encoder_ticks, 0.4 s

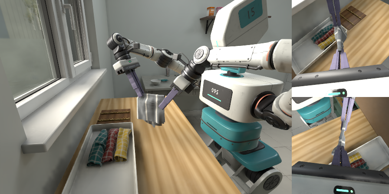R joints 120 4 -114 30 -28 115 -102, 497 -57 253, -36 32 -88, 68 73 -1, 3. L joints 144 37 -109 120 -67 55 38, 417 23 219, 43 -40 -81, -69 -73 0, 4. Torso joints 212. Base. Camera 633 606 485, -22 -91 -34, -97 24 -1
3418,2090,752,2390,1733,3359,892,3,3683,2464,810,3411,1284,2670,2479,4,212,0,0,2048

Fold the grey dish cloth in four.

3444,2060,612,2360,1852,3358,834,1,3690,2456,807,3414,1278,2668,2503,3,213,0,0,2048
